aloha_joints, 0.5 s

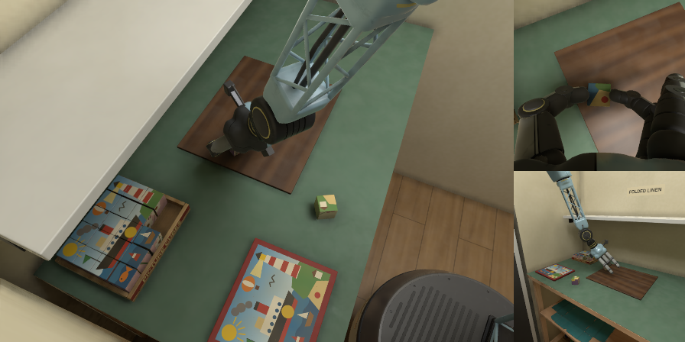R joints -20 56 -13 107 40 -15 83, 816 48 64, 54 -21 -82, -33 -94 2, 32, tips 0 -29 158, 30 115 165, 0 26 159, -30 111 168. Torso joints 621. Camera 482 459 738, 29 -45 -84, -83 -56 1
[-0.351, 0.969, -0.224, 1.875, 0.698, -0.259, 1.443, 0.21, 0.000, -0.029, 0.158, 0.030, 0.115, 0.165, 0.000, 0.026, 0.159, -0.030, 0.111, 0.168, 0.621]

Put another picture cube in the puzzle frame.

[-0.433, 0.907, -0.201, 1.877, 0.669, -0.224, 1.368, 0.19, 0.000, -0.028, 0.157, 0.030, 0.117, 0.163, 0.000, 0.024, 0.159, -0.030, 0.112, 0.167, 0.621]
